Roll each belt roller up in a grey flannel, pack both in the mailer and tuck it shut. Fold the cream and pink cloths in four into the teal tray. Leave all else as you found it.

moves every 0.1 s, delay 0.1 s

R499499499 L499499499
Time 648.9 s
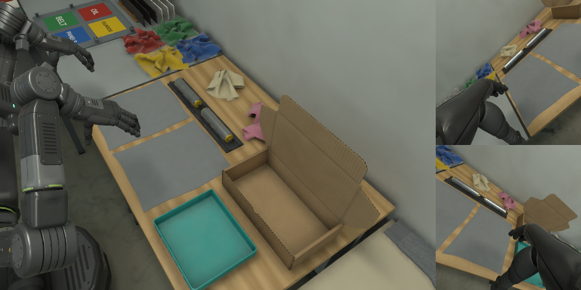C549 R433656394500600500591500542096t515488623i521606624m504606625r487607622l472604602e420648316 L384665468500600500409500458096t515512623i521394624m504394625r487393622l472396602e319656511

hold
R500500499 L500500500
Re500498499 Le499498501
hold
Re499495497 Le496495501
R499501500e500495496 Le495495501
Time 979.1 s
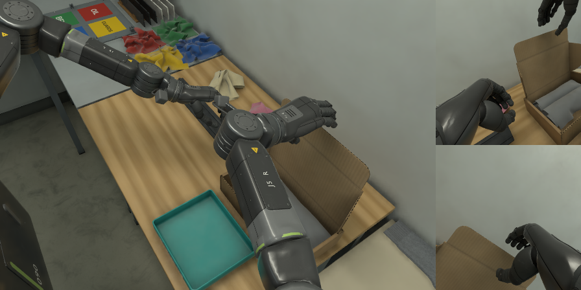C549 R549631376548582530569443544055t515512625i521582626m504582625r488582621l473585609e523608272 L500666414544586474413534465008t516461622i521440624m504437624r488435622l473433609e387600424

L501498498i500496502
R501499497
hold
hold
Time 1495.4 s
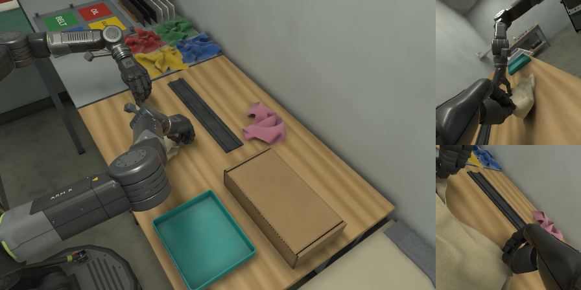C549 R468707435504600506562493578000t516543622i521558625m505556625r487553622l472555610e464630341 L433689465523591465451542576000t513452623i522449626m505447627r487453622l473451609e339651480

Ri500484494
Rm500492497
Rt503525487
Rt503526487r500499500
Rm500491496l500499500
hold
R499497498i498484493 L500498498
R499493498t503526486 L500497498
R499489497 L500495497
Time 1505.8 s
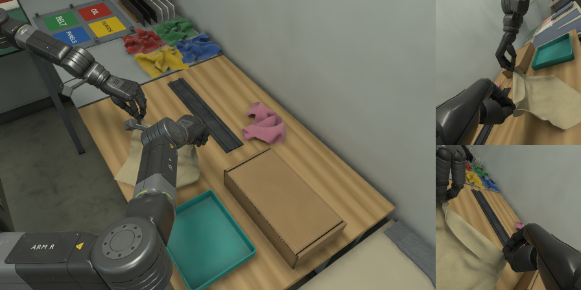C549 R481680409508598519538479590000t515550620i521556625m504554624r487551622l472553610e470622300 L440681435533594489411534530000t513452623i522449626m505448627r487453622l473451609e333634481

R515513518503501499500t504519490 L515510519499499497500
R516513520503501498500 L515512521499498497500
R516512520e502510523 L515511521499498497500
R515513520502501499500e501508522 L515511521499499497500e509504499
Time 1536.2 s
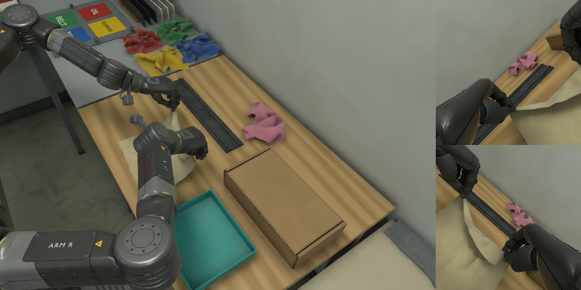C549 R480691409504599516570486570000t513548621i522556625m503555625r487550622l472552609e472633306 L463688453526596509409527470000t512449621i521454624m505445629r487453622l473451609e358629475

R508499505 L504500506
R514500509501500499500 L507500511500500498500
R518500513502500498500 L510499514500500498500
R519500513e500500512 L509500514500500498500
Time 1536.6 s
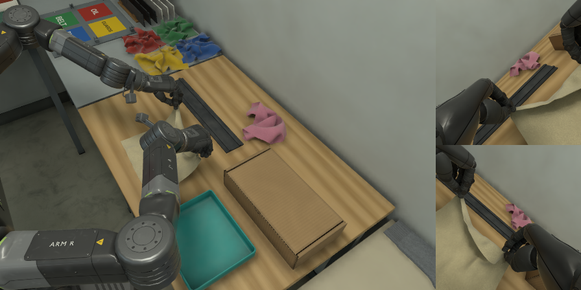C549 R486692412505598517570484570000t513548621i522555625m503555625r487550622l472552609e472634308 L466689458528596509409529470000t512449621i521454624m505445629r487453622l473451609e359630475

R515500510501500499500 L508499511501500498500e503500499
R508499504501500499500 L502499505
R499497499 L496495499
R493497495499500501500 L489494494500500499500
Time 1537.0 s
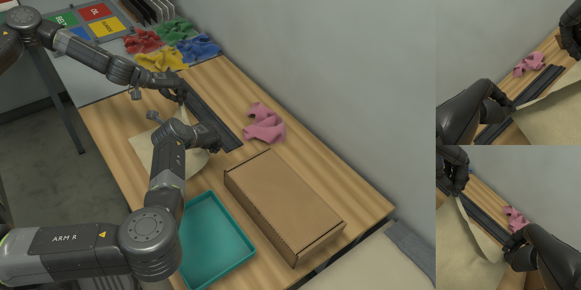C549 R490692415505598518569483570000t513548621i522555625m503555625r487550622l472552609e472634310 L467688460529595510410531470000t512449621i521454624m505445629r487453622l473451609e359630476

R490497494498500502500 L485494492
R488498493498500502500 L482496491500500500500
R486500492498499502500 L481498489
R485501491497499502500 L479499488499500501500e489497503
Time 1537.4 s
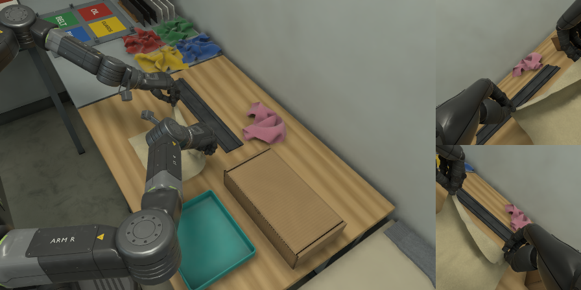C549 R485692412503599516570487571000t513548621i522555625m503555625r487550622l472552609e472633309 L460687457530595510410532470000t512449621i521454624m505445629r487453622l473451609e354630477

R485503490497500503500 L478499487499500502500
R485504490498500502500 L479499488
R486505491498500502500 L480501489500500501500
R486506493498500501500 L481504490500500501500
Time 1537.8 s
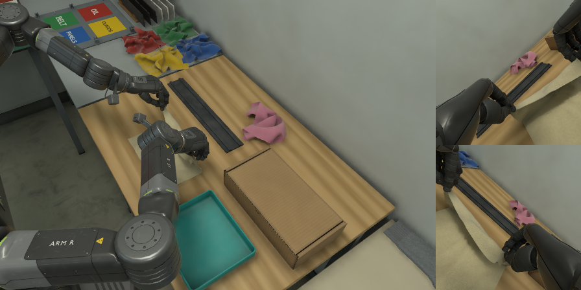C549 R479693408500599512570492571000t513548621i522555625m503555625r487550622l472552609e472633307 L452687452528595509409530470000t512449621i521454624m505445629r487453622l473451609e348629479

R487507493497500501500 L483506490
R489506494e500499500 L485507491500500501500
R491504495e500499499 L488506492
R494502497499499500500e500500500 L492503495500500501500
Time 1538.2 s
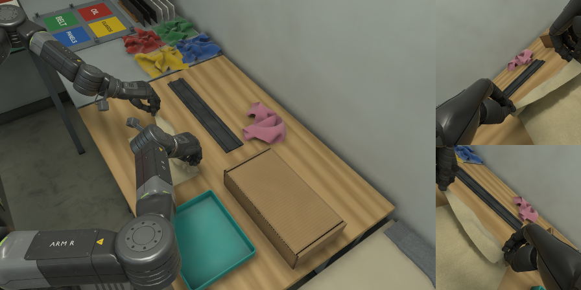C549 R474696406499600510570494571000t513548621i522555625m503555625r487550622l472552609e472634307 L446690449527596509409529470000t512449621i521454624m505445629r487453622l473451609e346631480

Re500500501 L496501498
R499500499
L499499499
hold
L499499499
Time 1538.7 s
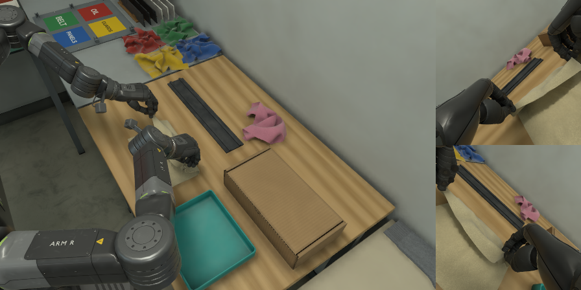C549 R474697406498600509569495572000t513548621i522555625m503555625r487550622l472552609e472634307 L445691448527596509409528470000t512449621i521454624m505445629r487453622l473451609e345631480

R497500497 L496502497
R494503496 L491505494500501501500
R491505494499501500500 L487508492e496502501
R490506493 L485510491e494504502
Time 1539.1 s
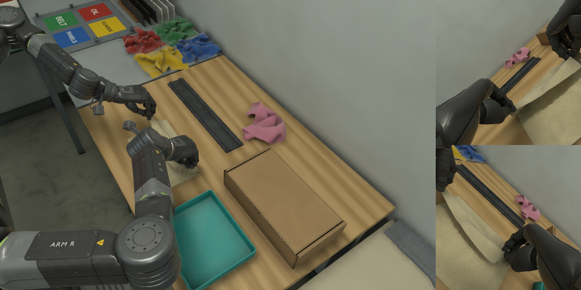C549 R472698404498600508570495572000t513548621i522555625m503555625r487550622l472552609e472634307 L442693446526596508408527471000t512449621i521454624m505445629r487453622l473451609e344632480

R489507493499500500500 L484511490e494508502
R489507493498500500500 L483512490e494507502
R489507493498500500500 L483513489e496509501
R489507493498500500500 L484513490e496510501
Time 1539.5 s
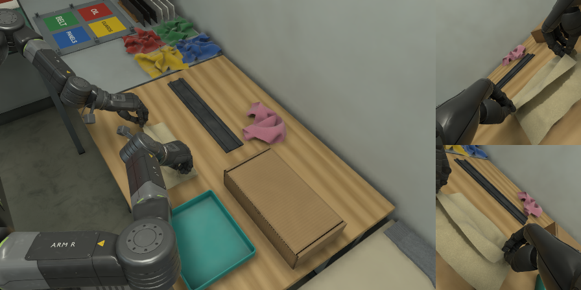C549 R467702402498600506570497572000t513548621i522555625m503555625r487550622l472552609e472636306 L435698442526596509409528471000t512449621i521454624m505445629r487453622l473451609e342636481

R490507493 L485513490e495510502
R490506494499500500500 L486512492e496508501
R492505494499500500500 L488510492
R493503495 L490507494
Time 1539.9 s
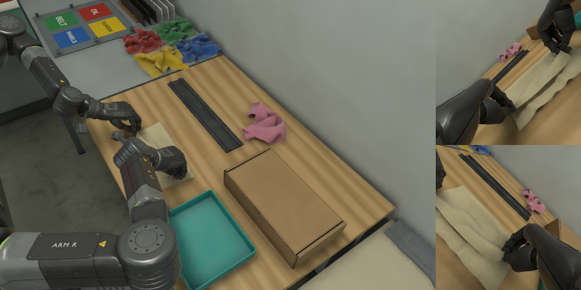C549 R464704399499600504570498572000t513548621i522555625m503555625r487550622l472552609e472637306 L429703439526596508409527470000t512449621i521454624m505445629r487453622l473451609e340639481

R494503495 L492506495
R495502496 L494504496
L496502497
hold
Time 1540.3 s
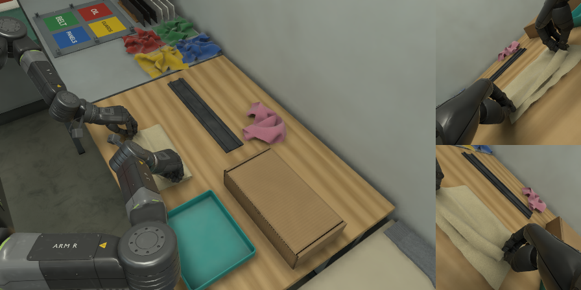C549 R462706398499600504570498572000t513548621i522555625m503555625r487550622l472552609e472638306 L427706438526596508408527470000t512449621i521454624m505445629r487453622l473451609e339641481

hold
hold
R501492501499500501500 L500492500
R503485503498499502500 L501486502
R503481504497499503500 L501483502
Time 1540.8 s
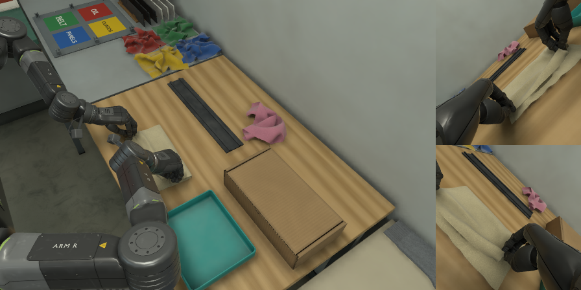C549 R462704398498600503570500572000t513548621i522555625m503555625r487550622l472552609e472636306 L427704438526596508408527471000t512449621i521454624m505445629r487453622l473451609e339640481

R502484503496500503500 L500485501
R498489501495501503500 L498491500
R495494499494502503500e499490510 L496497499
R492497497494503503500e498491513 L494499498
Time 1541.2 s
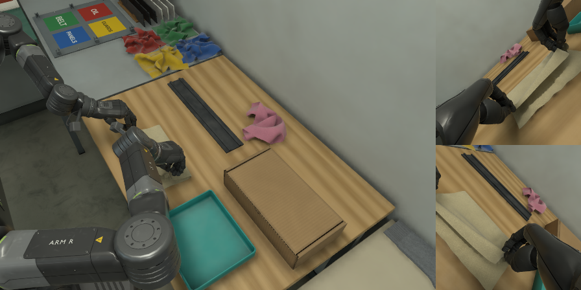C549 R462699399493600497570507571000t513548621i522556625m503555625r487550622l472552609e472632309 L427699438526596508408527470000t512449621i521454624m505445629r487453622l473451609e337638481

R491498497494504502500 L493500497
R493499498496502502500 L494504497
R496500498497501502500 L495510497
R498500499498500502500 L496512498e501505500
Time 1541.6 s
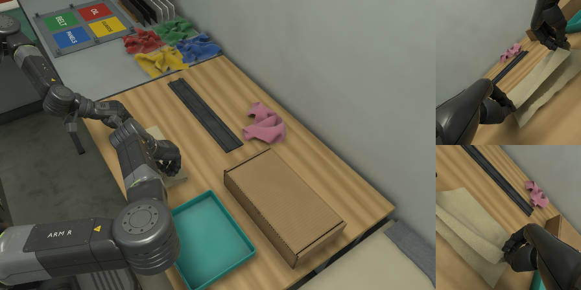C549 R459698398489599490572515568000t513548621i522556625m503555625r487550622l472552609e472630312 L424701438526596508408527471000t512449621i521454624m505445629r487453622l473451609e336640481

R498500499 L497512498
R499500499 L498507499
hold
hold
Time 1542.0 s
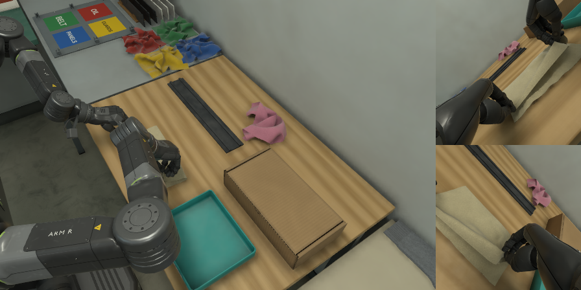C549 R459699398488599488572517568000t513548621i522556625m503555625r487550622l472552609e472630313 L424705437526596509409528470000t512449621i521454624m505445629r487453622l473451609e336641481

hold
hold
Rt505519490i498485493r500501500l500501500 Lt506480489i498514493m500514492r500499500l500499500
Rt503508497i498491497m501495498r500504500l500504500 Lt505493496i499504498m499508494r500495500l499495500
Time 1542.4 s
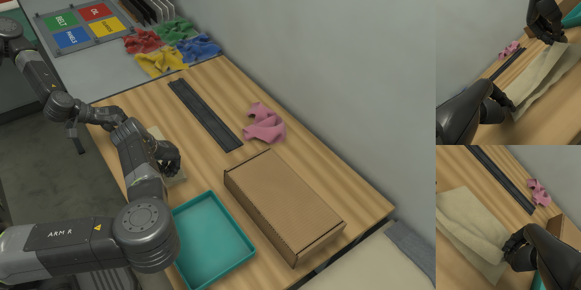C549 R459699398488599488572517568000t513548621i522556625m503555625r487550622l472552609e472630313 L423705437526596508408527471000t512449621i521454624m505445629r487453622l473451609e336641481

Rt502494502i499499500m501500500r500507500l500505500 Lt503509502i501491502m499501497r500493500l499493500
Rt502489503i500501500m501502500r500507500l500505500 Lt503514503i501490501m500499497r500493500l499491500
Rt502488503l500505500 Lt504516504i500492501r500494500l500494500
Rt501490502 Lt505517504i500493501m501500498
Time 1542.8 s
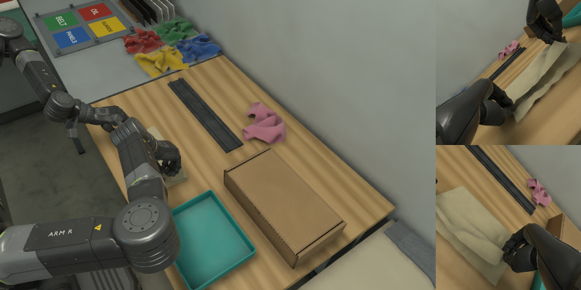C549 R459699398488599488572517568001t515541624i521556625m504556625r487557621l472557609e472630313 L423705437526596508408527470000t512454622i522448625m504443626r487446622l472443609e336641481

Rt500497501i500501500 Lt503508502
Lt500501500l500499500
Rt500499500i500503500m500503500r500503500l500503500 L500498499t499499499i500497500m500498500r500497500l500497500
R499498499
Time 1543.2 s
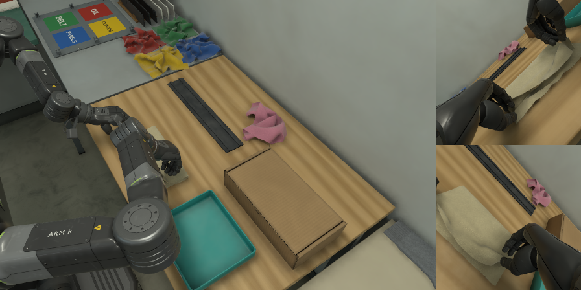C549 R459699398488599488572517568007t515535625i521557625m504557625r487558621l472560609e472630313 L423705437526596508408527471007t516466625i521444625m504443625r487443622l472441609e336641481

Rr500502500 L499498499r500498500
hold
Rt500497500i500503500m500503500r500503500l500503500 Lt500502500i500498500m500497500r500498500l500498500
L499498499
